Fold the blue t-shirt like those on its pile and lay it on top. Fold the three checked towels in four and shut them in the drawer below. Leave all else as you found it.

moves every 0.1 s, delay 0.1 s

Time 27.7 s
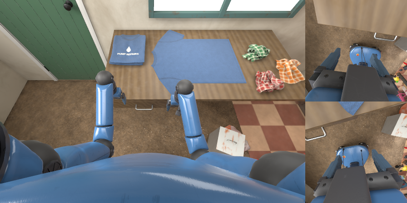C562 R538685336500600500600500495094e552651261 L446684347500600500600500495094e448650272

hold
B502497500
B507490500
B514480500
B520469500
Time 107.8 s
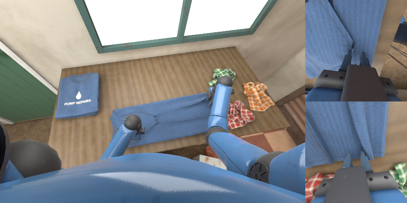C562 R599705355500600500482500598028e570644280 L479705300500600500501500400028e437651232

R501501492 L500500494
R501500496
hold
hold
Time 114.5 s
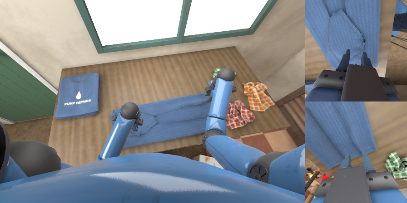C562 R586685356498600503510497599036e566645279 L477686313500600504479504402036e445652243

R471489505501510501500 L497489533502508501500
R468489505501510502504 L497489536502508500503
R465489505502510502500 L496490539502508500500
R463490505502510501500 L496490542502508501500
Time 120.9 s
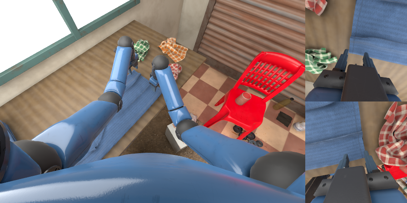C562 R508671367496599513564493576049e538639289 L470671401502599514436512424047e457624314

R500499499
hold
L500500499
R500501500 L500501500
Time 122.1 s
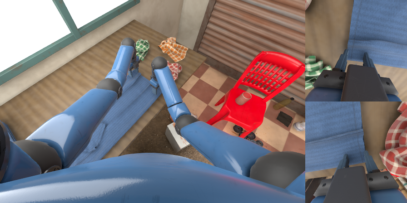C562 R510683368500600500564500577049e537636293 L470683402500600500436500423047e459612324

R500507499 L500507499
L500503499
hold
hold
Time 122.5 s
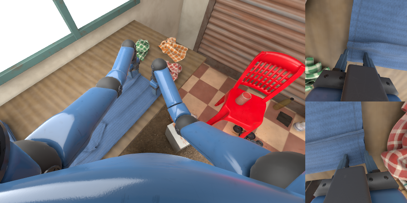C562 R510684368500600501564499577049e537636294 L470684403500600501436500423047e459612325

R500503500499500500490 L500503499499500500493
R500503500499500500490
R500503500500500500490
L500504499500500500504
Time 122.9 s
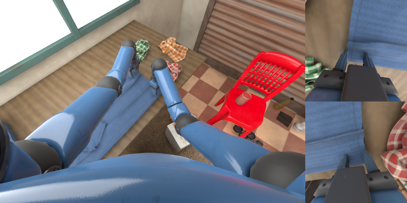C562 R510684368500600501564500577048e537636294 L470684403500600500436500423041e459611325

hold
R501503499499500500500
R501503499499500500494 L500503499499500500490
hold
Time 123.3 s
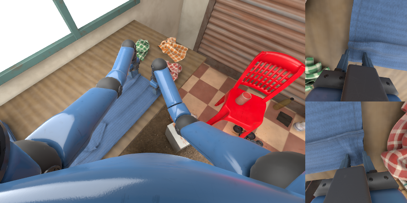C562 R510684368500600500564500577039e537636294 L470684403500600501436500423041e459612325

hold
hold
hold
R500503500 L499504500500500500503
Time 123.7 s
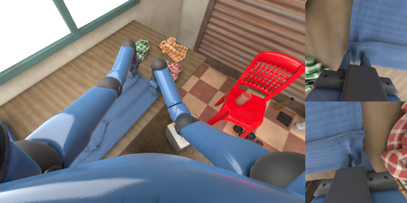C562 R510684368500600500564500577034e537636294 L470684403500600500436500423032e459612325

R500503500499500500492 L499504500500500500494
hold
L500504499499500500500
hold
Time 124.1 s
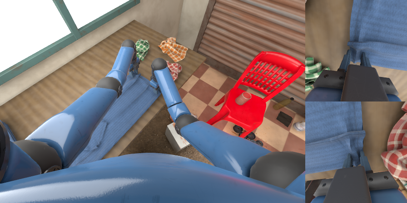C562 R510684368500600500564500577026e537636294 L470684403500600500436500423034e459612325

hold
hold
R500504500500500500492 L500503500500500500492
hold
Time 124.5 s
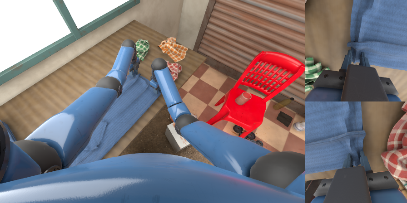C562 R510684368500600500564500577026e537636294 L470684403500600500436500423019e459612325

hold
hold
R501503500500500500492 L500504500499500500492
hold
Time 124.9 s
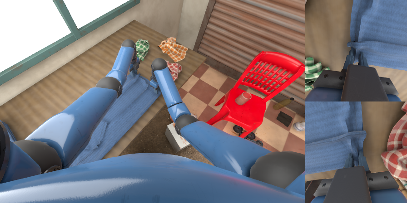C562 R510684368500600500564500577012e537636294 L470684403500600500436500423013e459611325

hold
R501504500499500500495 L500504499500500500494
hold
hold
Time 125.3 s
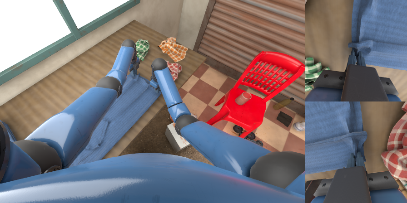C562 R510684368500600500564500577008e537636294 L470684403500600501436500423009e459612325

hold
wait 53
R500497500502500498500 L499498500501500499500
R499490500504500496500 L498491500503500497500
R498483499505500495500 L497484499505500495500
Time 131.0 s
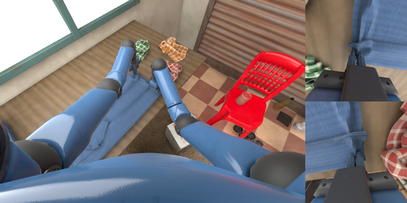C562 R510682367502600503564496577008e537636292 L469682402502600503436503423009e458615322

R497479498506500495500 L496478497506500495500
R495477496507500495500 L495476496507500495500
R494475495507500494500 L494475495507500494500
R493475494508500493500 L493475493508500493500
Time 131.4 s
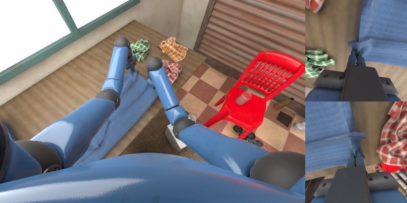C562 R508672366510599513563484576008e534637290 L467672401510599513437516424008e454625315

R491475493509500492500 L491476493509500492500
R489477491510500492500 L489477491509500492500
R488478489509500492500 L488478489509500492500
R488480488508500493500 L488480489509500493500
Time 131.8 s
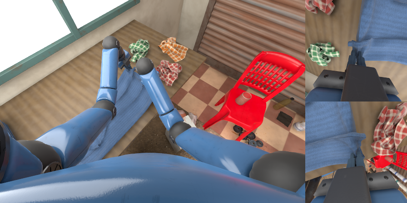C562 R503662362522594526560466572008e530639285 L463662397522594526440534428008e449633306

R488482489507500494500 L488482489508500494500
R490486490506500494500 L490486490506500495500
R491488492505500495500 L491489491504500496500
R495493495503500497500 L495494495
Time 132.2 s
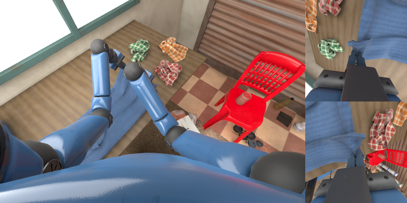C562 R499655358530589535557454568007e526639282 L458655393529589535443546432008e445637300

L499498499501501499500
hold
hold
hold
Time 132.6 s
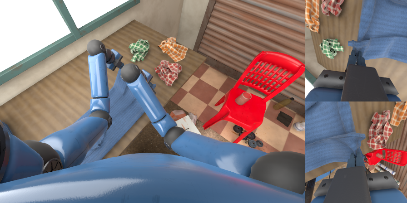C562 R498655358530588536556453568007e525639281 L458655392530588536443547432008e445637299

hold
R499500500
hold
hold
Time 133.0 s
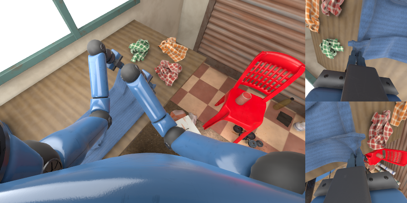C562 R498655358530588536556453568007e525639281 L458655392530588536443547432008e445637300

hold
R500500500 B499501500
B495503500
B489507500
B483511500
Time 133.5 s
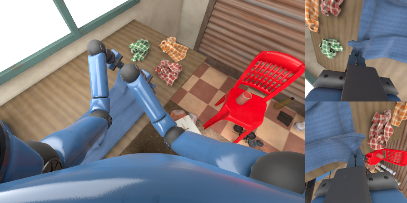C562 R498655357530588536557453568007e524639280 L458655392530589535443546432008e444637298

B477515500
B472518501
B468521501
B464523500
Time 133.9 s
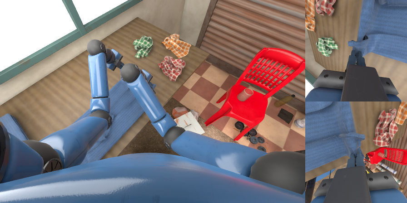C562 R498655358530588536556453568007e525639281 L458655392530588536443547432008e445637299

B460525500
B457527500
B454529501
B452530501
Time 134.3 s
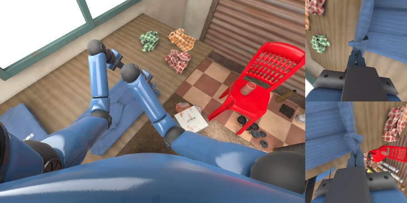C562 R498655358530588536557453568007e525639281 L458655392530589536443547432008e444637299

B451531501
B451532500
B451532500
B451531501
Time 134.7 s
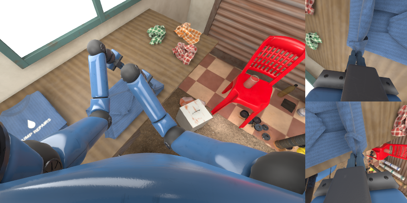C562 R498655358530588536556453568007e525639281 L458655392530588536443547432008e445637300

B453529501
B455528500
B458527500
B461525501
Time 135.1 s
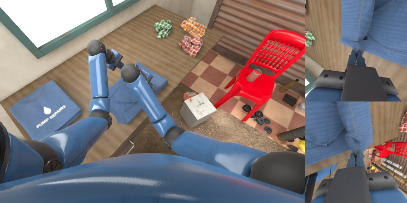C562 R498655358530588536556453568007e525639282 L458655393530588536443547433008e445638300

B465522501
B469520500
B474517500
B479513500
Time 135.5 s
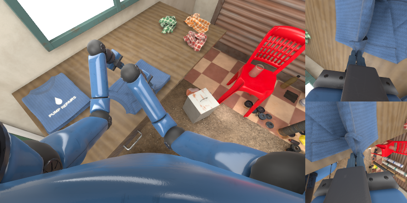C562 R498655358531588536556453568007e525639282 L458655393530588536443547433008e445638300

B485509500
B490506500
hold
hold
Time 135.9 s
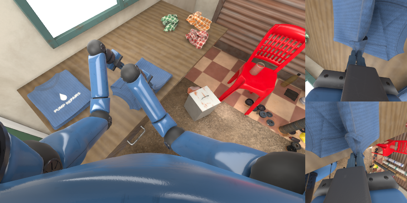C562 R498655358531588536556453568007e525639282 L458655393530588536443547433008e445638300

hold
hold
hold
hold
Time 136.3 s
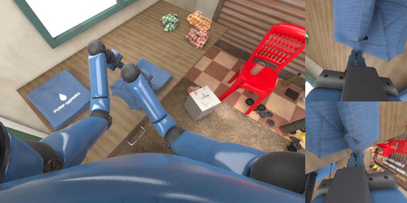C562 R498655358530588536556453568007e525639281 L458655392530588536443547432008e445637299

hold
hold
hold
hold
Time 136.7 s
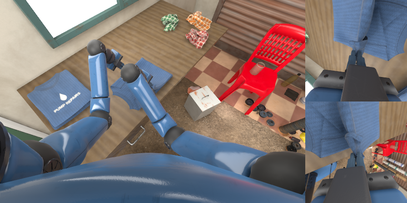C562 R498655358530588536556453568007e525639281 L458655392530588536443547432008e445637299

hold
hold
R497503497499500501500 L497503497499500501500
R494507494498500502500 L494507495498500502500
R492510492497500503500 L492510493497500503500
